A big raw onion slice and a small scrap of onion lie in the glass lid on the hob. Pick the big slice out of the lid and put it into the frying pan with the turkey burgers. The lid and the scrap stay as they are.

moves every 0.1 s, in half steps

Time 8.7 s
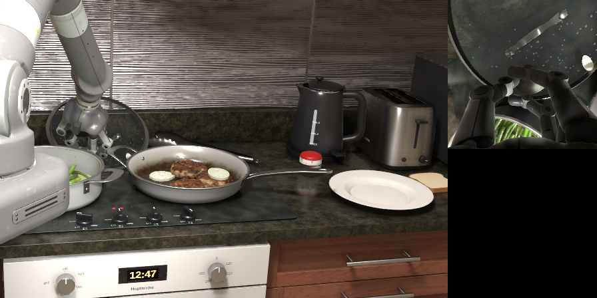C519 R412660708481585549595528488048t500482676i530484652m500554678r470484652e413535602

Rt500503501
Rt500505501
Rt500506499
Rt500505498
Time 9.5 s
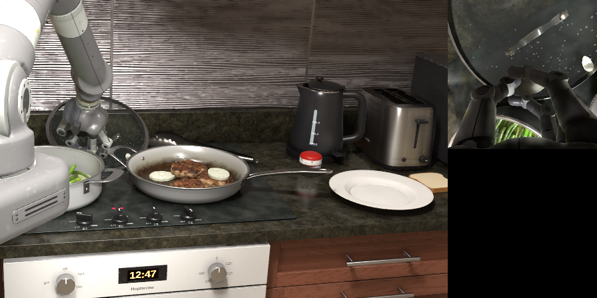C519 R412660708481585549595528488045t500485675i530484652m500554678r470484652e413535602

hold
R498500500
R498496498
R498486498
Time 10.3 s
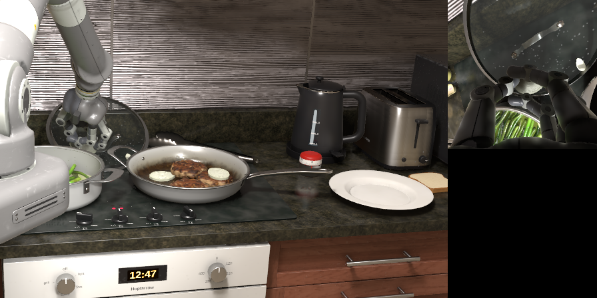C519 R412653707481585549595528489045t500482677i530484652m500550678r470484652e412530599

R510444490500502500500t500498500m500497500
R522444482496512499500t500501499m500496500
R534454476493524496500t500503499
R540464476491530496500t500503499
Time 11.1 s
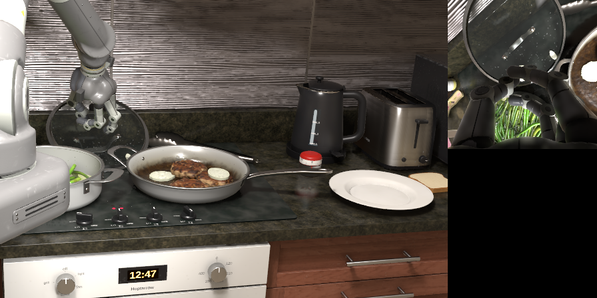C519 R421639701491588547592526470039t500483676i530484652m500545678r470484652e403520593

R500500500
Rt500489500m500513500
hold
hold
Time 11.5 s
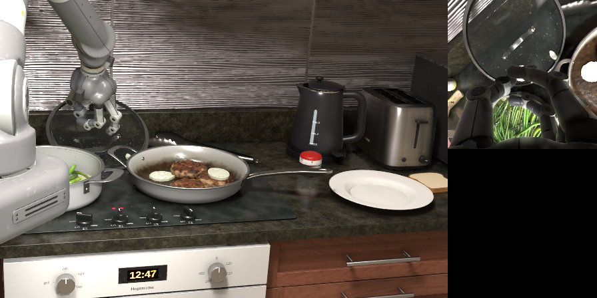C519 R421639701491588547592525470058t500475676i530484652m500556678r470484652e403520593

hold
hold
hold
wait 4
R495496485502496500500
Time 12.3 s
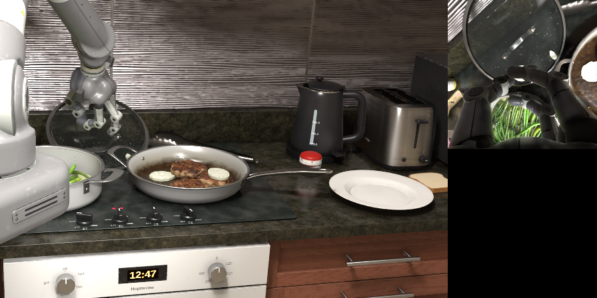C519 R421639701491588547592525470063t500472676i530484652m500558678r470484652e403520593

R489492467504492499500
R486490452506486499500
R483492445506482499500
R486494450506484499500
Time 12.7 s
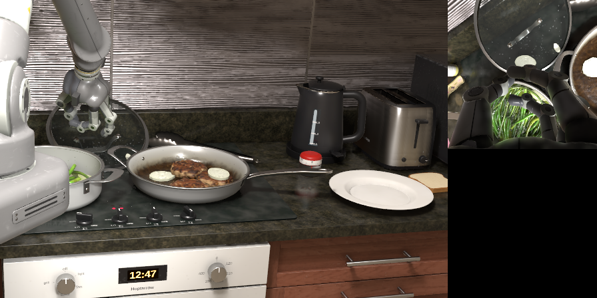C519 R417637691487585550595526482063t500472676i530484652m500558678r470484652e410511587

R486496458506486499500
R490498467504488499500
R492500478502492500500
R496502489502496500500
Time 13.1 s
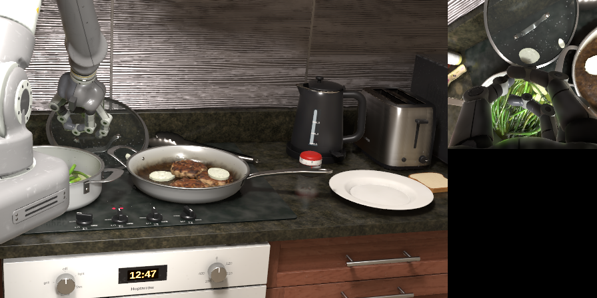C519 R415637684484584552596525490063t500472676i530484652m500558678r470484652e419506582

hold
hold
R498498500
Rt500508500m500507500
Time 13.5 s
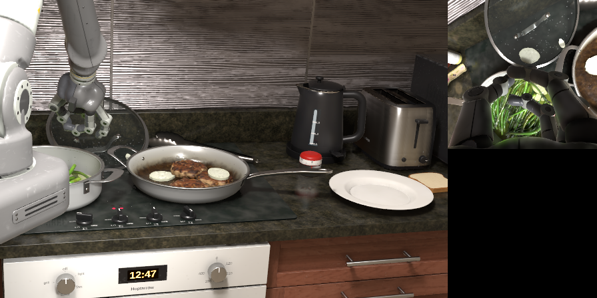C519 R415637684483584552596525490063t500472676i530484652m500558678r470484652e420506582

hold
hold
Rt500503500
hold
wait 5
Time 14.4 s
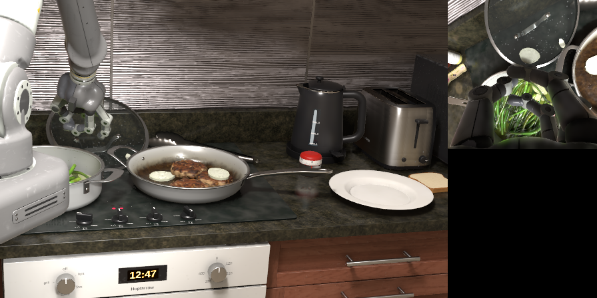C519 R415637684483584552596525490062t500479676i530484652m500564678r470484652e420506582

R498502520498502502500
R495506542495504503500
R494516558493504503500
R494522566493506505500
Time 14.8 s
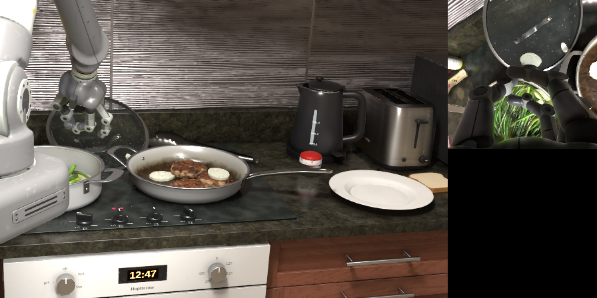C519 R414639692483585550595527487062t500479676i530484652m500565678r470484652e413512587

R495532562493508505500
R495544554495508503500
R493556543497506504500
R494562529
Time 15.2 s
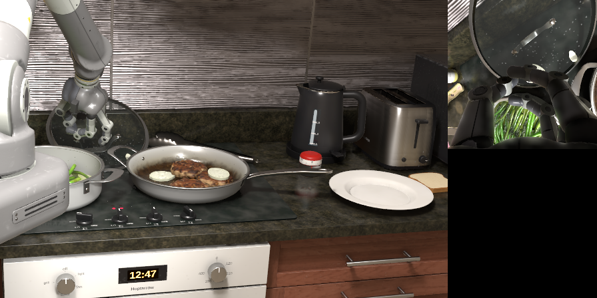C519 R412648704482587546594529481062t500479676i530484652m500565678r470484652e408526597

R498556518500502500500
R500544510
R497532504
R500522502
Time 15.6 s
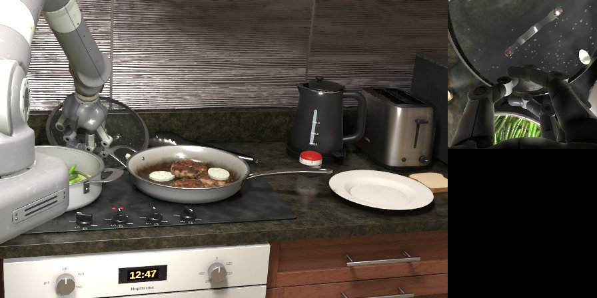C519 R412659707483587546593529480062t500479676i530484652m500565678r470484652e408535601

R502514502
R500508500
hold
hold
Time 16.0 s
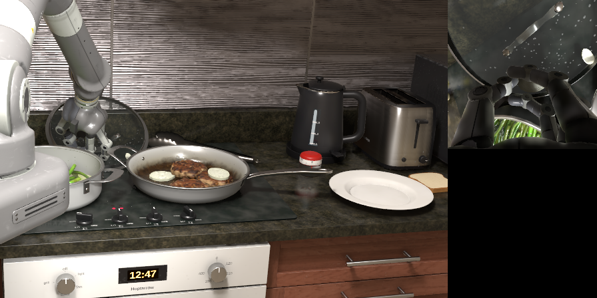C519 R412661707483587546593529480062t500479676i530484652m500565678r470484652e409536602

Rt500500499
hold
Rm500491500
R500502500m500486501
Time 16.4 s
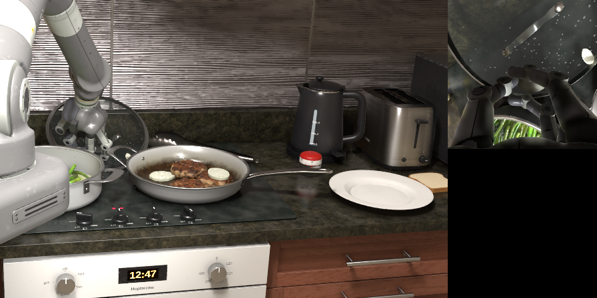C519 R412661707483587546593529480061t500480675i530484652m500564678r470484652e409536602

Rt500498501m500486501
Rt500513498m500487500
Rt500518494m500487500
Rm500487499
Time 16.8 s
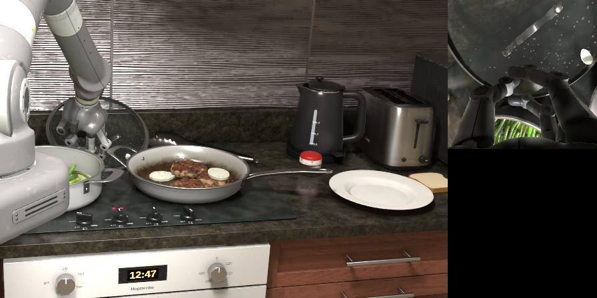C519 R412660707483587546593529480046t500484675i530484652m500553679r470484652e409536602

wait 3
Rm500485499
hold
hold
R500500498
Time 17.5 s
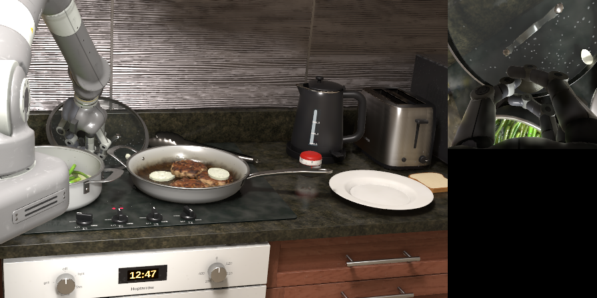C519 R412660707483587546594529480046t500485675i530484652m500554679r470484652e408536602

R500494498
R500486498
R503476496
R503464495
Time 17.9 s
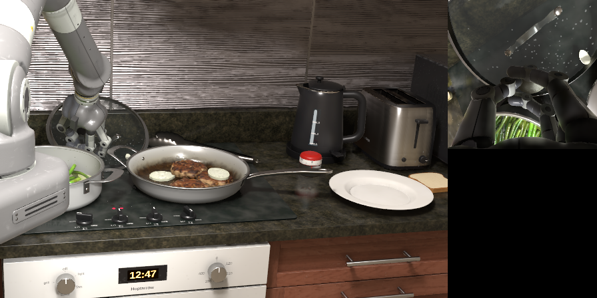C519 R412658707483587546593529480043t500488674i530484652m500554679r470484652e408534601

R503456495
R506446493
R513442488498504500500
R529444479494516499500
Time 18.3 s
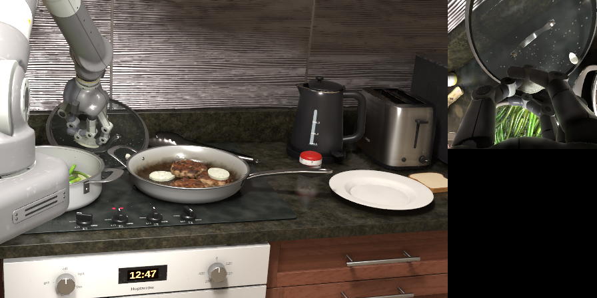C519 R414646705484587546593529478043t500488674i530484652m500554679r470484652e407526597

R545452473491528496500
R553464470489532496500
R558474469489534496500
R562484468489534494500
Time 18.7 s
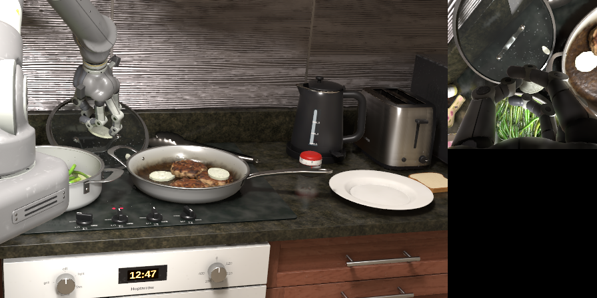C519 R425638698496591542586525456043t500488674i530484652m500554679r470484652e399520592

R564488468487534493500
R564494468487534493500
R564498468489534494500
R566502469489534494500
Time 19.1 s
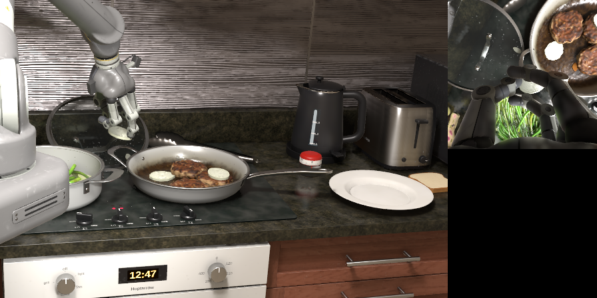C519 R440636691510594533572516433043t500488674i530484652m500554679r470484652e393522592

R566506469487534495500
R564514468487534495500
R563518470489534494500
R556522475491530494500
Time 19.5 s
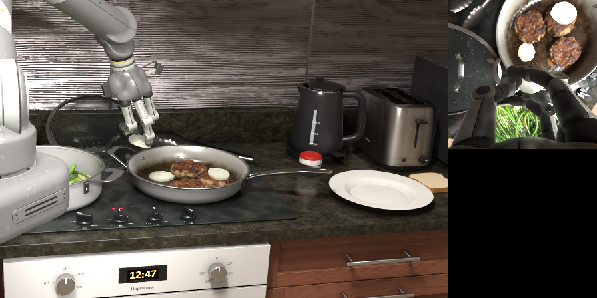C519 R453638684519596522555508417043t500488674i530484652m500554679r470484652e390529596

R547526479491526494500
R536530485493524496500
R524530491495518497500
R513526495496508497500
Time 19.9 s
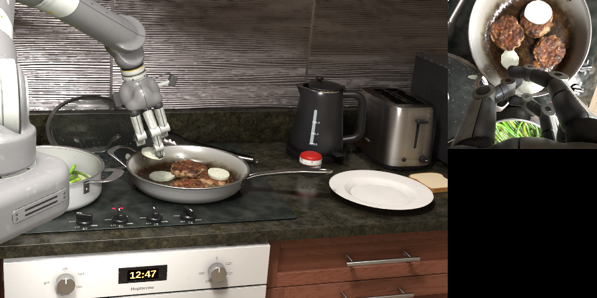C519 R463645680526596511536501407043t500488674i530484652m500554679r470484652e391538600

R505520497
R500510498500500500500
hold
hold
hold
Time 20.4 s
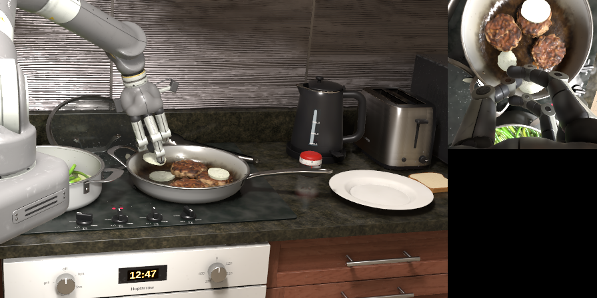C519 R463648679526596510536500407043t500488674i530484652m500554679r470484652e391540601

R502516502500504500500
R504534503500506498500
R504548503500508498500
R502554502500508498500
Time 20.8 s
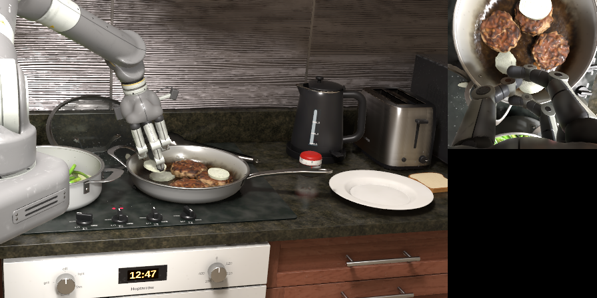C519 R464654680528596509532500405043t500488674i530484652m500554679r470484652e391545603

R502552500500506498500
R502544500
R500532500
R500524500
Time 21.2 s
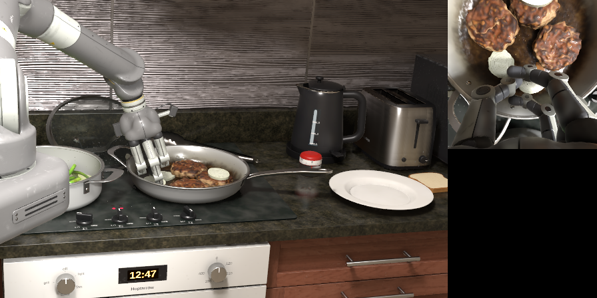C519 R464664680529595508529500404043t500488674i530484652m500554679r470484652e391552605

R500516500
R500510500
hold
hold
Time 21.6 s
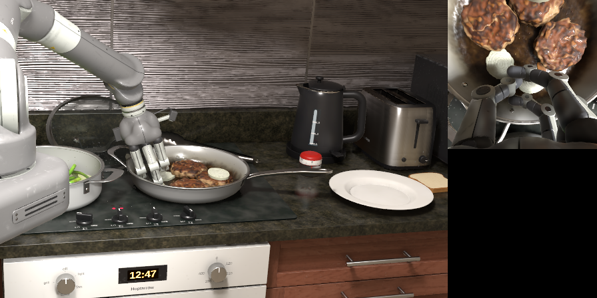C519 R464667680529595508529500404043t500488674i530484652m500554679r470484652e391553605

Rt500492500m500510500
Rt500490500m500514499
Rt500490499
Rt500495500m500514498
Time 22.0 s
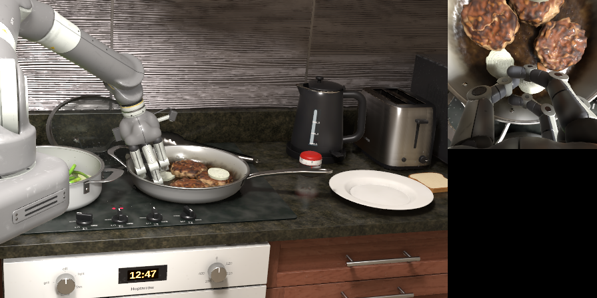C519 R464667680529595508529500404061t500481673i530484652m500565678r470484652e391554605

Rt500499502m500503500
Rm500498500
Rm500494500
Rt500500501
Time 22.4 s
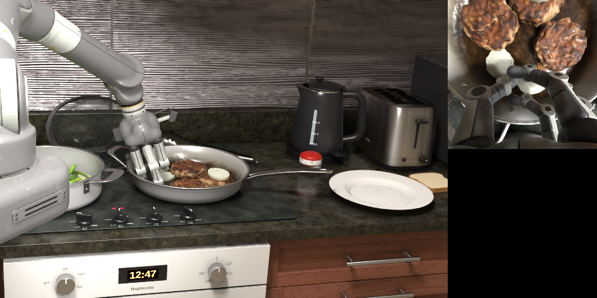C519 R464667680529595509529500404065t500479675i530484652m500568678r470484652e392553605

Rt500500501
hold
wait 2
R500492500
R500484500
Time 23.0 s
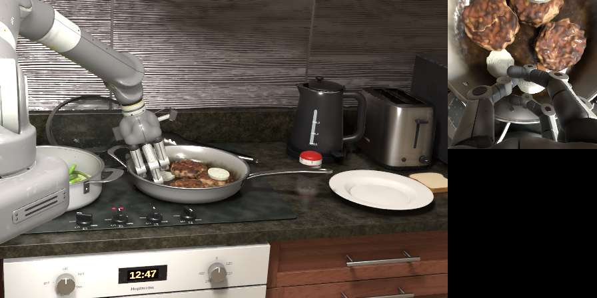C519 R464666680529595509529500404062t500479676i530484652m500565678r470484652e391553605

R500470500
R502458498
R503440496e490470490
R501426496
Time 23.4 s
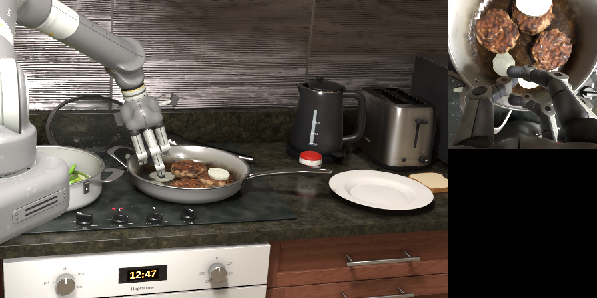C519 R464655680529595509529500404062t500479676i530484652m500565678r470484652e390548603

R495416487
R493410476
R489412463
R486422452
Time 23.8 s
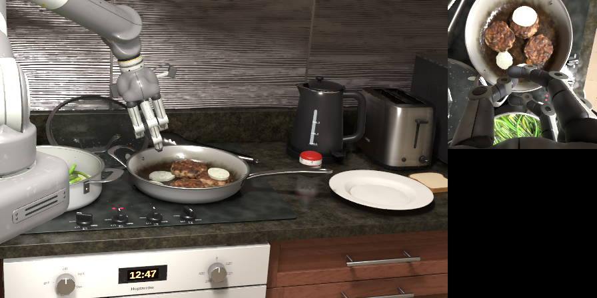C519 R462635674529595509529501404062t500479676i530484652m500565678r470484652e386534597

R486434450
R487448454
R489464463
R493478474
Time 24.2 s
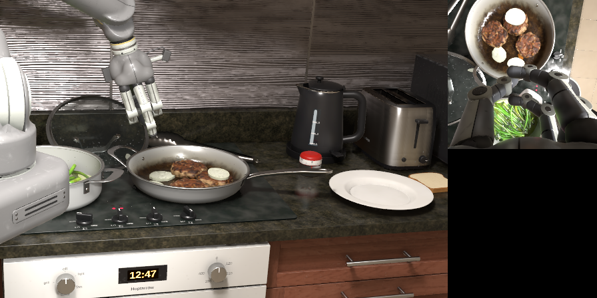C519 R459625665528595510529501404062t500479676i530484652m500565678r470484652e381522588

R497490487
hold
hold
hold
